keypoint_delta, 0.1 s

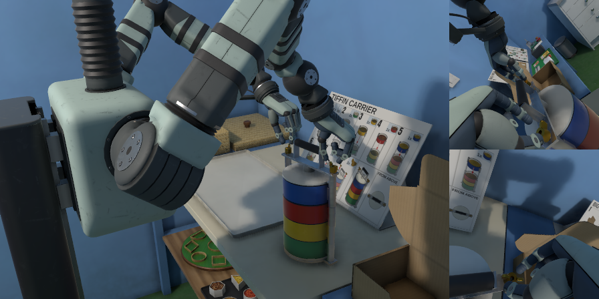R 209 386 903, -13 97 20, 97 17 -19, 8, tips 14 25 104, 13 54 105, 5 37 62, -8 34 56. L 126 385 1029, 13 97 -20, -63 24 74, 7, tips 12 -25 104, 13 -53 105, 6 -36 63, -8 -34 55. Base. Camera 654, -2 36 93, 100 6 0

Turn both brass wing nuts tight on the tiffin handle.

R502496499494502487501498517t499499500i500500501m500500500r500500500 L500496499487500492512501511t501500500i500499500r500500500 B500500500
